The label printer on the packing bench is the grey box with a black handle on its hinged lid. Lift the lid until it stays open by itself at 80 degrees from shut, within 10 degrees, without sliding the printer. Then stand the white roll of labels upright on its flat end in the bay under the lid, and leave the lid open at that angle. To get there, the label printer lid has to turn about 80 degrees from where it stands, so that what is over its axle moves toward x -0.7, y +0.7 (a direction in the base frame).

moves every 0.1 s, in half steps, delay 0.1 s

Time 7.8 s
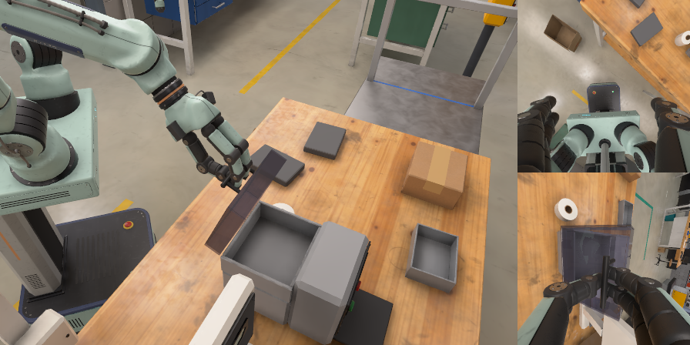C544 R491620378562572468564430468000t500492676i515506677m485506677e362544397 L436580512500600500530500405153t500592677i515409678m485409678e362544546

R471508513496502491500
R485504507498502496500t500506497i500496499m500496499
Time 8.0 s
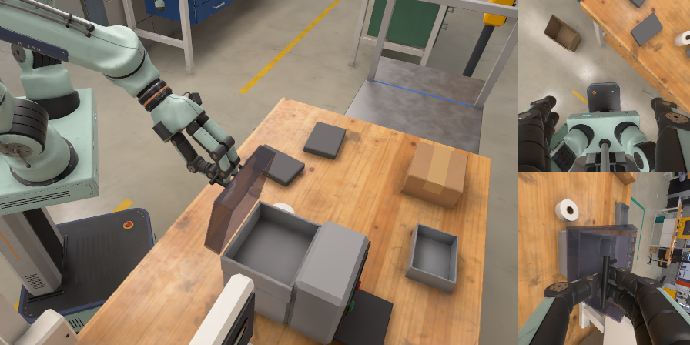C544 R487621380566567467560426470000t500492676i515506677m485506677e358544397 L436580512500600500530500405153t500592677i515409678m485409678e362544546

hold
hold
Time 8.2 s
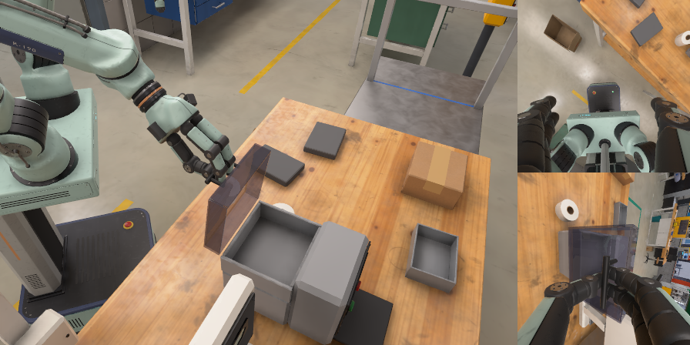C544 R486621380567566466559425470000t500493676i515506677m485506677e357544397 L436580512500600500531500405153t500592677i515409678m485409678e362544546

R500500500t500507497m500496498
Rt500504498i500499499m500499499
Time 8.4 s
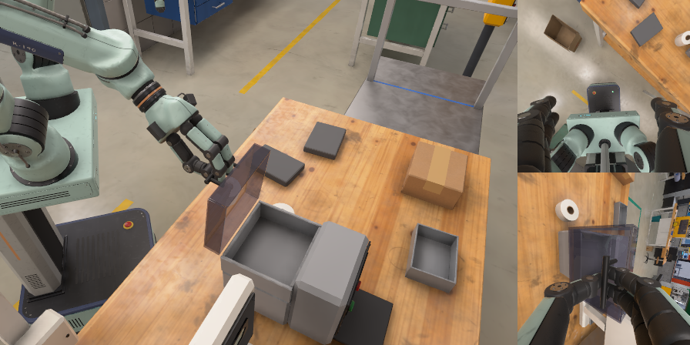C544 R486622380566567466559426470000t500493676i515506677m485506677e358544397 L436580512500600500531500405153t500592677i515409678m485409678e361544546

Rt500494499i500507500m500507500
Rt500486501i500514501m500514501
Rt500485501i500515501m500515501
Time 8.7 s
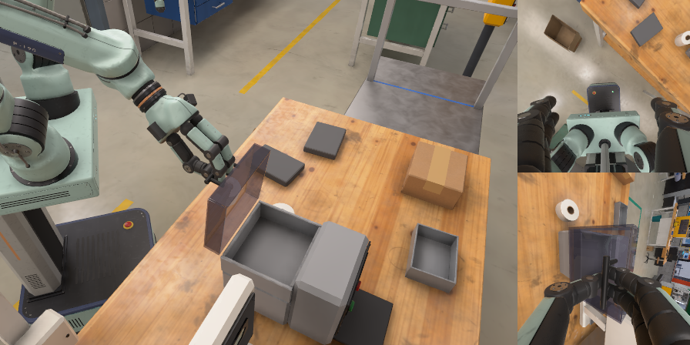C544 R486622380566567466560426470000t500490675i515508677m485508677e358544397 L436580512500600500531500405153t500592677i515409678m485409678e361544546

Rt500489501m500514501
R499500498m500511501
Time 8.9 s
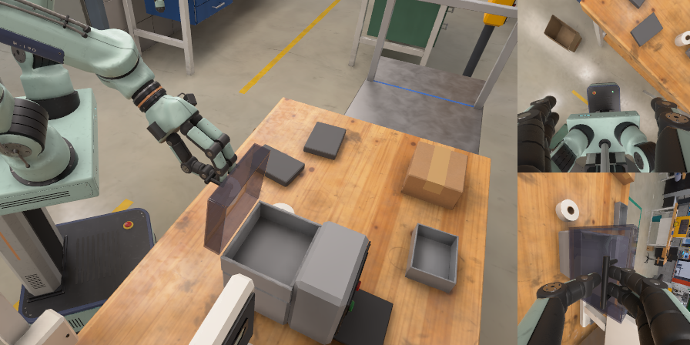C544 R486621381566567466560426470016t500480677i515518678m485518677e358544397 L436580512500600500531500405153t500592677i515409678m485409678e361544546

hold
R500500500t500499500i500502500m500506501
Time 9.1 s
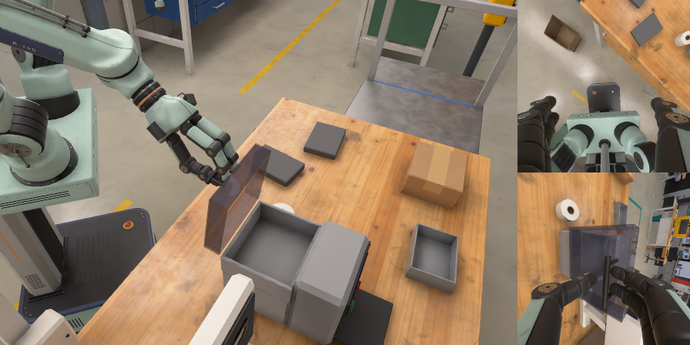C544 R486621380566567466559426470023t500477676i515521678m485523678e357544397 L436580512500600500530500405153t500592677i515409678m485409678e361544546

R492492506t500496500i500505500m500508500
R481480511t500492500i500508500m500511500
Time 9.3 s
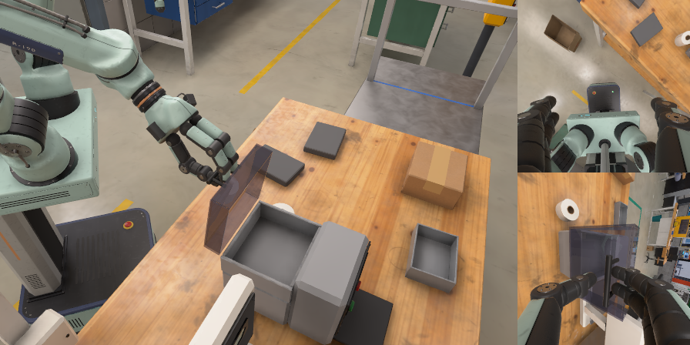C544 R486621380566567466560426470025t500477677i515522678m485525678e357544397 L436580512500600500531500405153t500592677i515409678m485409678e361544546

R477474528t500490500i500510500
R486480548501500502500t500489500i500511500m500507500
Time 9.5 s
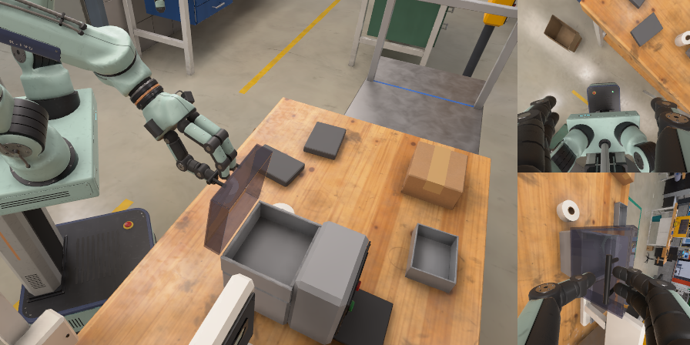C544 R484619382566567466559426469035t500472677i515527678m485532678e353544396 L436580512500600500530500405153t500592677i515409678m485409678e362544546

R503490571502502505500t500489500i500512500m500507500
R517500587504506509500t500488500i500512500m500508500
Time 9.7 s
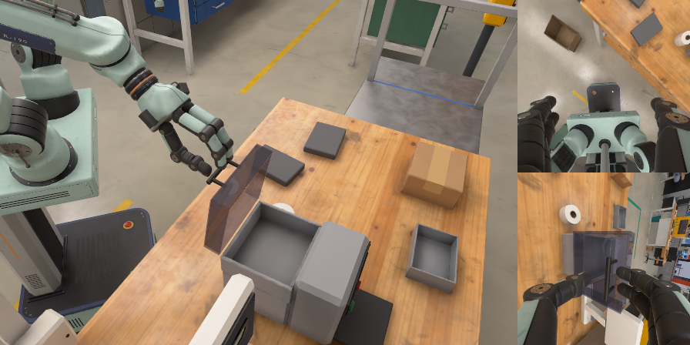C544 R483617388566567466560426469047t500465677i515533678m485536678e354544397 L436580512500600500531500405153t500592677i515409678m485409678e362544546

R528510597506508513500t500488500i500512500m500510500
R538522599507508516500t500488500i500512500m500511500
